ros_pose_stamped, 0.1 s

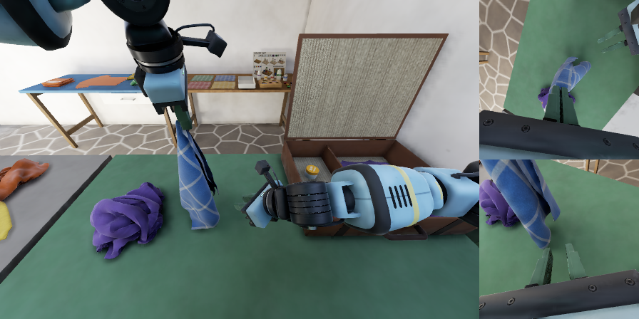R 430 -9 983, 46 55 -70, 77 -64 0, 24. L 476 113 1212, 28 0 -96, -94 -19 -28, 2. Base. Head 0 41. Camera 169 0 1376, 75 0 -66, 0 -100 0
right_pose: {position: {x: 0.4301, y: -0.0086, z: 0.9833}, orientation: {x: -0.834, y: -0.391, z: -0.353, w: 0.167}}
right_gripper: {position: 0.0236}
left_pose: {position: {x: 0.4763, y: 0.1132, z: 1.2117}, orientation: {x: -0.763, y: 0.631, z: -0.109, w: 0.093}}
left_gripper: {position: 0.0019}
base: {forward: 0.0000, left: 0.0000, turn_left: 0.000}
head: {pan: -0.001, tilt: 0.722}

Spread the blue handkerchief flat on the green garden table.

left_pose: {position: {x: 0.4766, y: 0.1131, z: 1.2117}, orientation: {x: -0.763, y: 0.631, z: -0.109, w: 0.093}}
left_gripper: {position: 0.0041}
base: {forward: 0.0001, left: -0.0001, turn_left: 0.000}
head: {pan: -0.001, tilt: 0.724}
